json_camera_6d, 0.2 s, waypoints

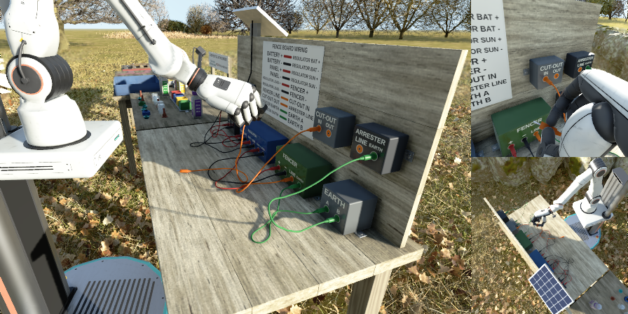R 47 -109 866, 39 59 70, 85 5 -52, 0, tips 25 53 154, 26 78 156, 9 64 89, -14 61 79, -31 59 72. Base. Camera 495, 0 -91 -42
{"arm": {"position": [0.047, -0.109, 0.866], "rotation": [0.346, -0.803, 0.486, 0.853, 0.054, -0.519], "gripper": 0.000, "thumb": [0.025, 0.053, 0.154], "index": [0.026, 0.078, 0.156], "middle": [0.009, 0.064, 0.089], "ring": [-0.014, 0.061, 0.079], "little": [-0.031, 0.059, 0.072]}, "base": [0.000, 0.000, 0.000]}

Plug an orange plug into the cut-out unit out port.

{"arm": {"position": [0.066, -0.102, 0.848], "rotation": [0.442, -0.778, 0.446, 0.791, 0.104, -0.602], "gripper": 0.000, "thumb": [0.029, 0.077, 0.141], "index": [0.031, 0.056, 0.143], "middle": [0.009, 0.064, 0.088], "ring": [-0.014, 0.061, 0.079], "little": [-0.031, 0.059, 0.072]}, "base": [0.000, 0.000, 0.000]}
